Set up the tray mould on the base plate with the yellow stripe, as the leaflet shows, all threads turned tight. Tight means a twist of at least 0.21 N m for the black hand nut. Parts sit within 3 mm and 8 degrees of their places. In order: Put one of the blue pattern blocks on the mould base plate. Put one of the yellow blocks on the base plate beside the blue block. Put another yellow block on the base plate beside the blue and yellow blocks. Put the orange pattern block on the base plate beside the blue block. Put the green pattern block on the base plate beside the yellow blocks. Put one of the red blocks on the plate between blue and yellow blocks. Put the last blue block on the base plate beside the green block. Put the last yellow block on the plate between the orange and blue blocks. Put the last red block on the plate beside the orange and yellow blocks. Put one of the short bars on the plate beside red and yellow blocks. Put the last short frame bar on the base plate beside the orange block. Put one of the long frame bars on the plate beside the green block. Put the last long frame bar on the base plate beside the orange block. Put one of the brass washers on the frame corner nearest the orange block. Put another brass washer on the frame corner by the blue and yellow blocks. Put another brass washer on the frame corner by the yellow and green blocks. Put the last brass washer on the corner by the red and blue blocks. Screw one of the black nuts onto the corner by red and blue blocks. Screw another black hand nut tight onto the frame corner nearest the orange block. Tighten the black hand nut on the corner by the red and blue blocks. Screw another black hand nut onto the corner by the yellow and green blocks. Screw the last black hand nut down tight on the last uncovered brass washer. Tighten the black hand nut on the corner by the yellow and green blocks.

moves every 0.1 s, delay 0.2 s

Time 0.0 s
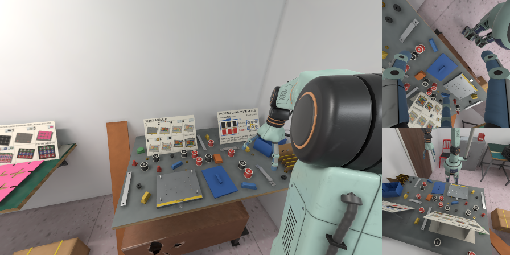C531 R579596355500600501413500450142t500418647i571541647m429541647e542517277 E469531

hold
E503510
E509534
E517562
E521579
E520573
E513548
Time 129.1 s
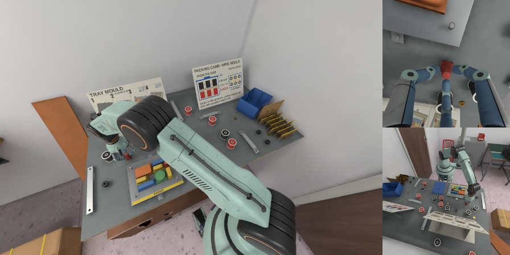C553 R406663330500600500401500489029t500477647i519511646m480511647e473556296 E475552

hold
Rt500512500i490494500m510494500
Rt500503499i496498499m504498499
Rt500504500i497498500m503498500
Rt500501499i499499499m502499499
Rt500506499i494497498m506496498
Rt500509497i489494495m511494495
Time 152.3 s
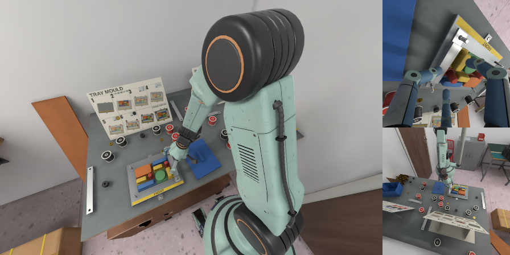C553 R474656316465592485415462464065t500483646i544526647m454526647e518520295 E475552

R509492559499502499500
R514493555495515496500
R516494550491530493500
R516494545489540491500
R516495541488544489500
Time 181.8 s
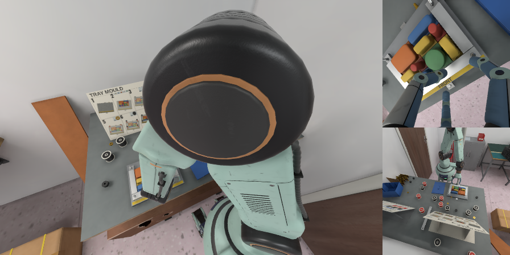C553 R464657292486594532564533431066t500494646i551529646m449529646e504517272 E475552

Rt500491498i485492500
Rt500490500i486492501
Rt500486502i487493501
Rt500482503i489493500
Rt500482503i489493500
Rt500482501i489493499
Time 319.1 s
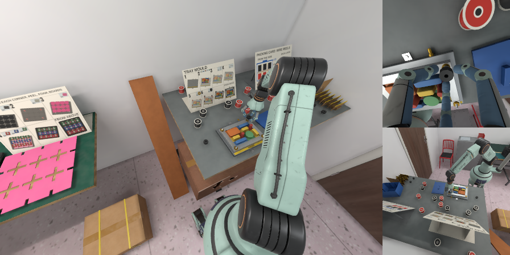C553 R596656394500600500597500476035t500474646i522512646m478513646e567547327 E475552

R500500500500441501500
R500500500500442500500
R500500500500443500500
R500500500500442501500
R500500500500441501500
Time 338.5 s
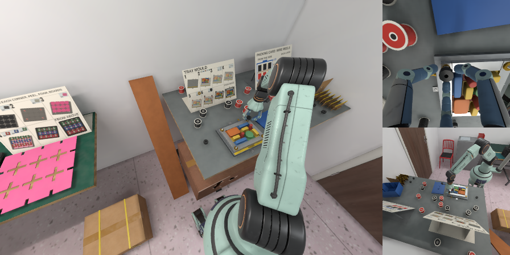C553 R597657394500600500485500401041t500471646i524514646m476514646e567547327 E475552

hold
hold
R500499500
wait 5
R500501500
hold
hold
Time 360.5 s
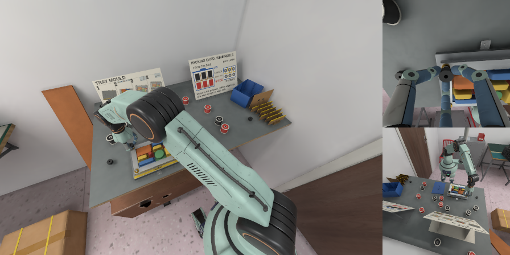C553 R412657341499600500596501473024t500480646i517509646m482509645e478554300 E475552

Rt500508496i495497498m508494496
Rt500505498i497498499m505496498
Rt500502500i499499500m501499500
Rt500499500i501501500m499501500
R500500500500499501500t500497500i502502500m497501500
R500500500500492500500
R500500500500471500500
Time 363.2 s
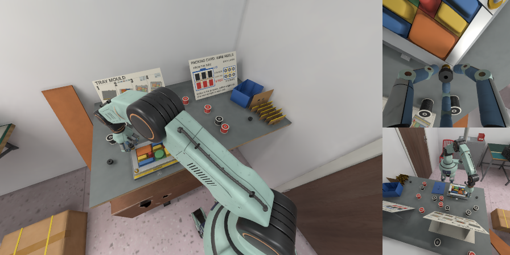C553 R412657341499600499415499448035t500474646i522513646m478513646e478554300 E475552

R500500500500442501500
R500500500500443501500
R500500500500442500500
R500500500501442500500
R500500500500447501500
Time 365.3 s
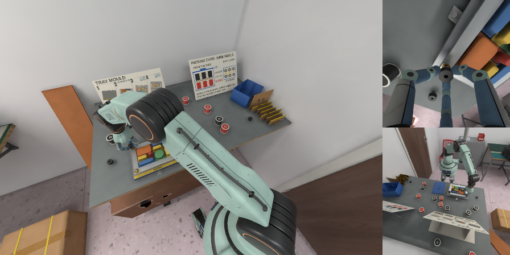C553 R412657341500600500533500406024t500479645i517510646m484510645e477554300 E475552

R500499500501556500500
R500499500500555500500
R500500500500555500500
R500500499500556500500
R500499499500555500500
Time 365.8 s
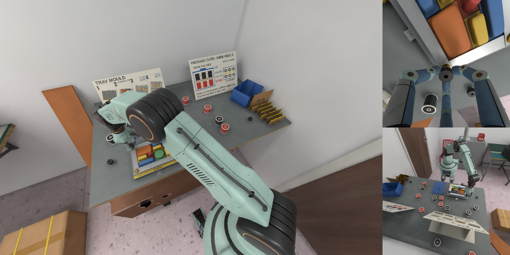C553 R412657341500600500434500425024t500479645i517510646m484510645e477554300 E475552

R501499499500556500500
R501500499500557499500
R500500499500556499500
R500499499501555500500i489491493m509494495
R500499499501556500500
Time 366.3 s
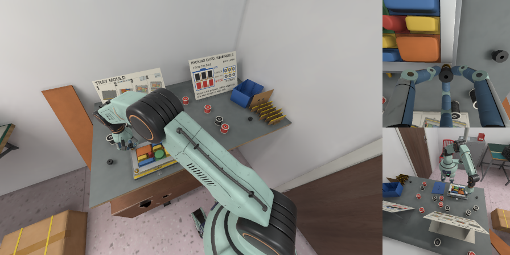C553 R412657341501600500402501520024t500479645i517510646m483510645e477555300 E475552

R500500499500556500500
R500499499500556500500
R500499498500555500500
R500499498501557500500
R500499499501557500500
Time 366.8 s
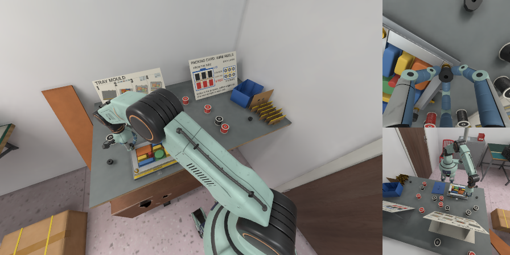C553 R412657341501600500468500595024t500479645i517510645m483510645e477555300 E475552

R499499499500555500500
R499499499500556500500
R499499499501555500500
R499499499501556500500
R499499499501555501500
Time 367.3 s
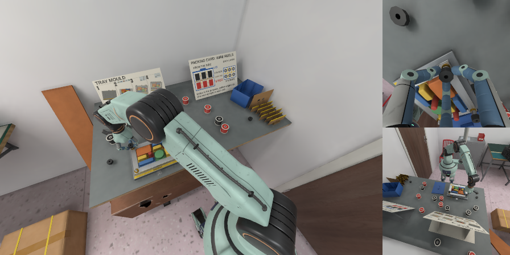C553 R412657341501600500567500574024t500479645i517510645m483510645e477555300 E475552

R499499499501557500500
R499499499500555500500
R499499500500549500500
R499499500501528500500
R499499500501509500500
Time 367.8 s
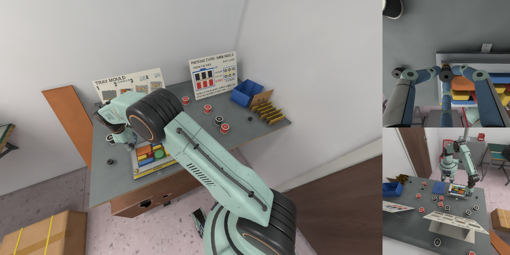C553 R412657341500600500598499480024t500479645i518510645m484510645e477555300 E475552

hold
hold
R500499500500499500500t500506498i492494496m505496497
Rt500501499i498498499m501499499
R499499500500499500500t500499500i501501500m499501500
R499499500500495500500t500498500i501501500m499501500
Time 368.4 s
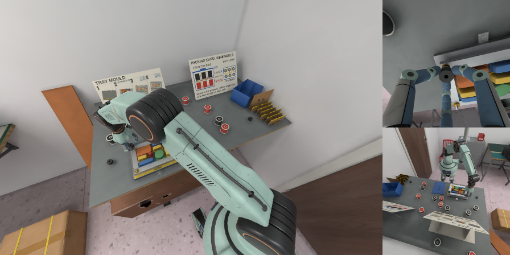C553 R412657341501600500594499465024t500479645i518510646m484510645e477555300 E475552

R500500500500475500500t500499500
R500500500499455500500
R500500500499444500500
R500500500499443501500
R500500500499442501500
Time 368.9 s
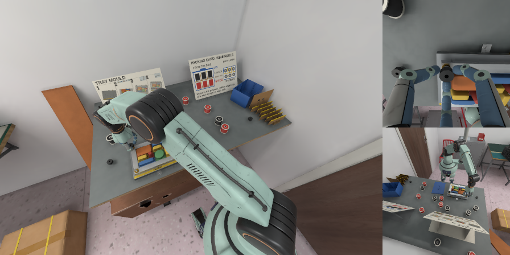C553 R412657341501600500600499501029t500477645i520512646m482511645e477555300 E475552

R500500500500441500500i500498499
R500500500500442500500
R500500500499441500500i500499500
R500500500499442501500
R500500500500442501500
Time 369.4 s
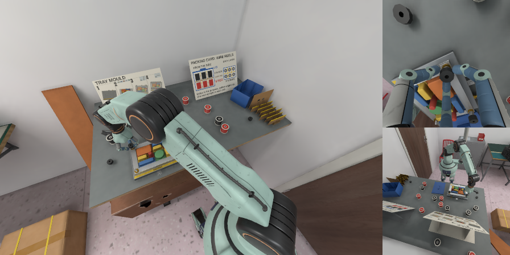C553 R412657341500600500545500590029t500477645i520511645m481511645e477555300 E475552

R500500500500443500500i499500500m502499499
R500500500500441500500
R500500500500442500500m503499499
R500500500500441500500
R500500499499442500500
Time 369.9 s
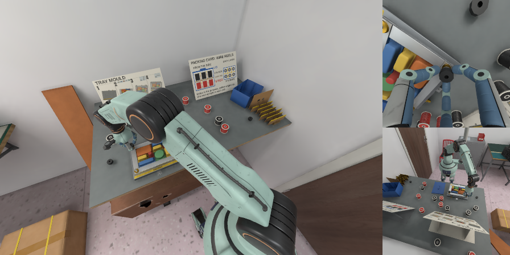C553 R412657341500600500441500581029t500477645i520511646m481511645e478554300 E475552

R500500499499442500500
R500500500500441500500
R500500500500441500500m504500499
R500500499500442500500
R500500500500441501500
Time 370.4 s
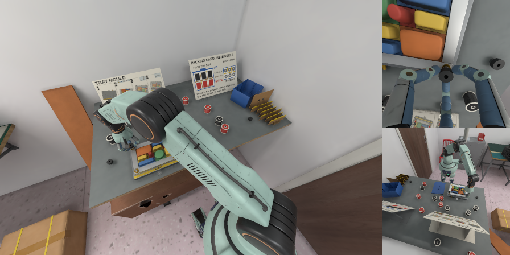C553 R412657341500600500401500483029t500477645i519511646m481511645e478554300 E475552

R500500500500441501500
R500500500500441500500t500501500
R500500500500442500500
R500500500500442500500
R500500500500442500500m502500499
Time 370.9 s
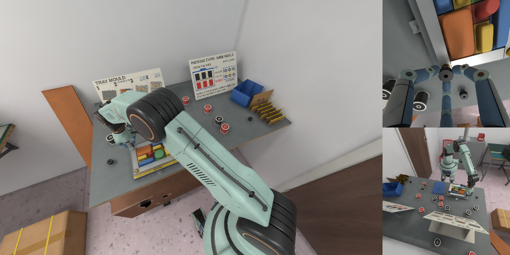C553 R412657341500600500472499404028t500477645i519511646m482511645e477554300 E475552

R500500500500445501500
R500500500500456501500m501500499
R500500500500472500500
R500500500500485500500
hold
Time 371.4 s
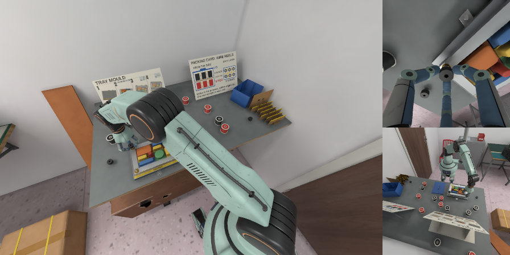C553 R412657341499600500566500425028t500477646i520511646m483511644e478554300 E475552

Ri500499499
Rm500499500
Rt500504501i501500500m495502502
Rt500500501i499500500m498500501
R500500500501501499500t500503498i494497498m503497499
hold
R500500500500505500500t500504498i494497498m505497499
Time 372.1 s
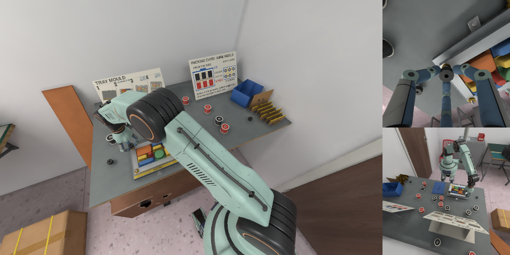C553 R412657341500600500575500434029t500479647i520511646m480512645e478554300 E475552

R500500500500524500500t500504499i494497498
R500500500500544500500t500505498i492496497m505497498
R500500500500554500500t500506498i491496497m507496497
R500500500501556500500t500507497i490495496m508495496
R500500500501556500500t500508497i488494495m510494495
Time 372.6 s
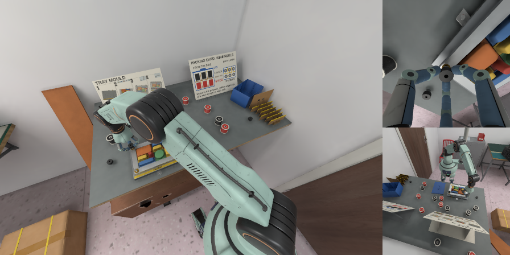C553 R412657341500600500547500412025t500479645i519510645m483510645e477555300 E475552

R500500499500556500500t500509496i487494494m511493494
R500500500500556500500
R500500500500556500500
R500500500500556500500
R500500500500556500500
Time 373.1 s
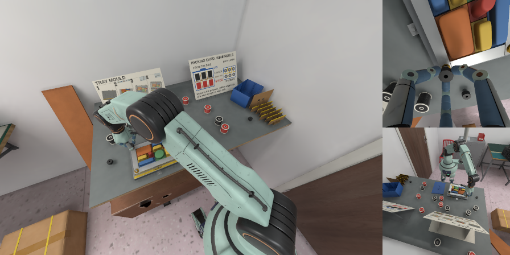C553 R412657341500600500447500415024t500480645i518509645m483509645e477555300 E475552

R500500499501556500500
R500500499501556500500
R500500499500556500500
R501500500500556500500
R500500499500557500500
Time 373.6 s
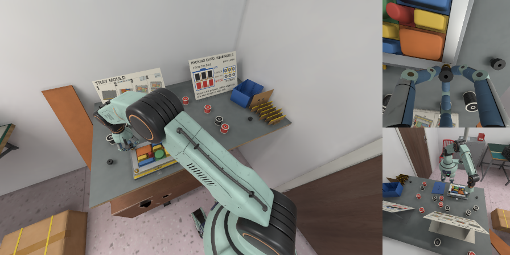C553 R412657341500600501400500504024t500480645i517509645m482509645e477554300 E475552

R500500499500556500500
R500500499500556500500
R500500499500556500500
R500500499500555500500
R500500499501556500500
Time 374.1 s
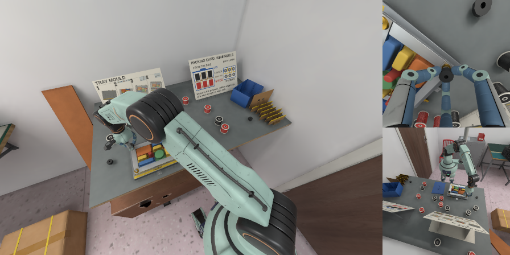C553 R412657341500600500456500590024t500480645i517510645m482510645e477555300 E475552

R500500499501556500500t500508497i488492494m513493494
R500500499500555500500
R500500500500555500500
R500500499500556500500
R500500499500557500500
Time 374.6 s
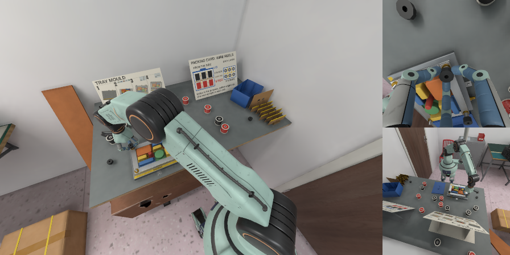C553 R412657341500600500555500583024t500480645i518510645m483510645e477555300 E475552

R500500500501556500500
R500500500501556500500
R499500500500552500500t500508497i486494493m511493494
R500500500500532500500
R500500500500512500500
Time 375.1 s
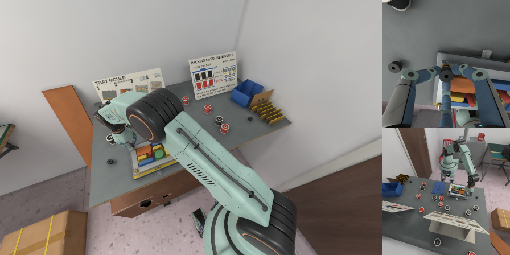C553 R412657341500600501600500493024t500480645i519509645m483510645e477554300 E475552

Rt500506498i488496495m509494496
Rt500504498i491497496m506495497
Rt500503499i493498497m505497498
Rt500501499i498499499m502499499
Rt500499500i501500500m500501500
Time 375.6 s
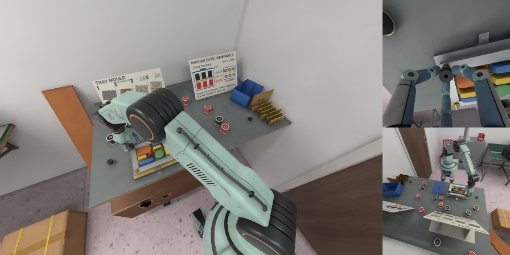C553 R412657341500600500594500465024t500479646i518509645m483509645e477555300 E475552

R500501500500499500500t500498500i502501500m498501500
R500501500500495500500
R500500500500476500500
R500500500500455500500
R500500499500444500500
R500500499499443500500t500499500i501501500m499501500
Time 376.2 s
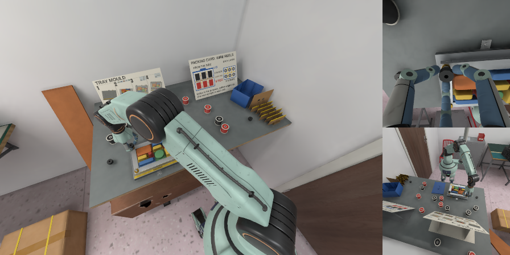C553 R412658341500600500600500490030t500477646i520511646m480511645e477555300 E475552

R500500500499442500500
R500500501500442500500t500499500
R500500500500441500500
R499500500499441500500t500499501i500501501m499501501
R500500500499441500500i501501501
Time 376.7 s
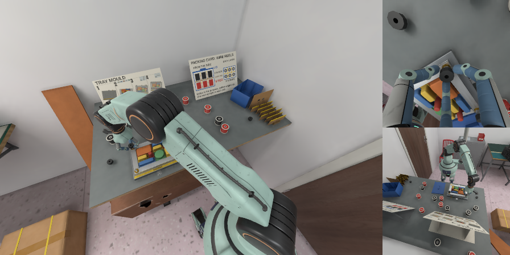C553 R412658341500600500555500583032t500476646i521512646m480512645e477555300 E475552

R500500500500443500500m499501501
R500500500500442500500t500499500
R500500500499441500500
R500500500499442500500m499500500
R500500500499442500500
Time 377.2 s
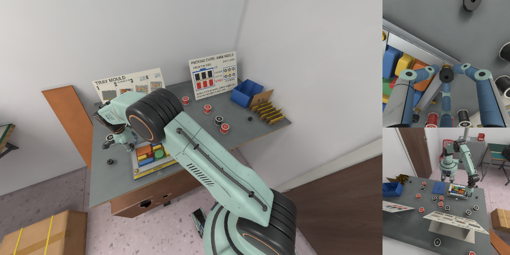C553 R412658341500600500450500587034t500475647i522512646m478513646e477555300 E475552

R500500500500442500500
R500500500500441500500
R500500500499442500500
R500500500499443500500
R500500500500442500500
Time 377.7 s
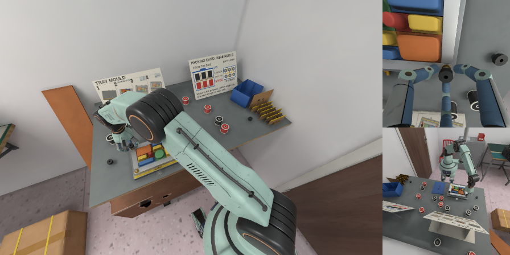C553 R412658341500600500400500494035t500474647i522512646m478513646e477555300 E475552

R500500500500442500500
R500500499499442500500
R500500500499442500500
R500500500500441501500
R500500500500441501500
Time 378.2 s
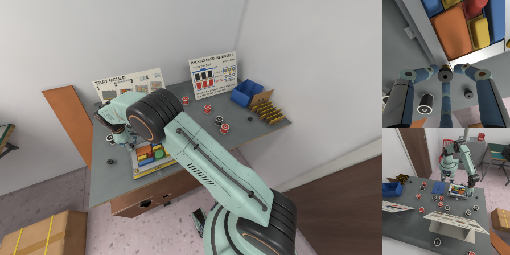C553 R412658341501600500459500409035t500474647i522512646m478513646e477555300 E475552

R500500500500441500500
R500500500500443500500
R499500500500456500500
R500500500500472500500
R500500500500486500500
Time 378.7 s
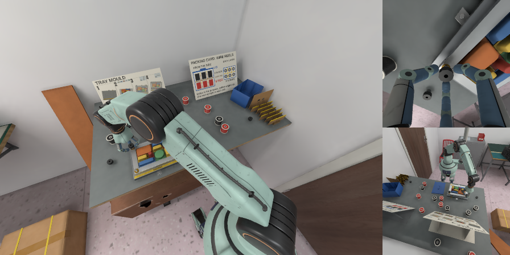C553 R412658341500600500561500420035t500474647i522512646m478513646e477555300 E475552

R500500500
hold
R500500500500500500500
hold
Rt500506500i495497500m505498500
Rt500503500i498499500m501500500
R500500500499501500500t500505498i493496497m506496498
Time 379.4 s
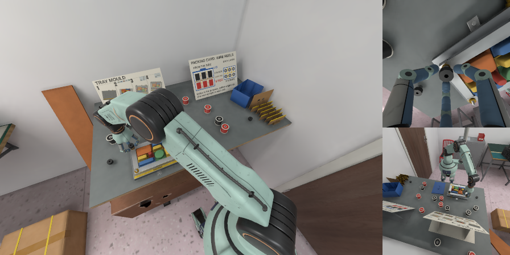C553 R412658341500600500574500433035t500474647i522512646m478513646e477555300 E475552

Rt500501500i495498500m504498500
R500500500500505500500i500501500
R500500500500524500500t500501500i499500500m499500501
R500500500500544500500t500506497i493496496m505497497
R500500500501554499500t500510496i488493494m510494495
